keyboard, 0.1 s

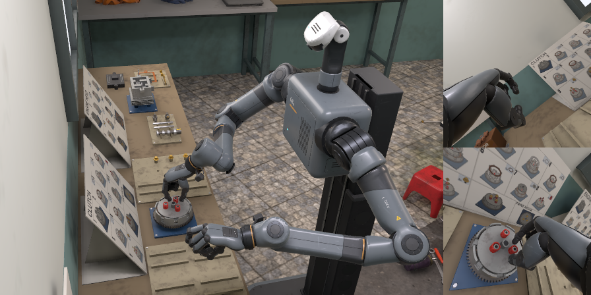R -117 1076 1304, 0 100 -1, -98 1 21, 12, tips 17 26 124, 25 66 125, 6 43 73, -13 40 64. L -35 956 936, -65 75 -4, 75 66 5, 13, tips 17 -26 108, 26 -67 110, 6 -44 75, -13 -40 67. Base. Camera 1154, 2 55 83, 100 -4 0

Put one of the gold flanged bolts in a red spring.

R> r4 x1 middle 0 0 2
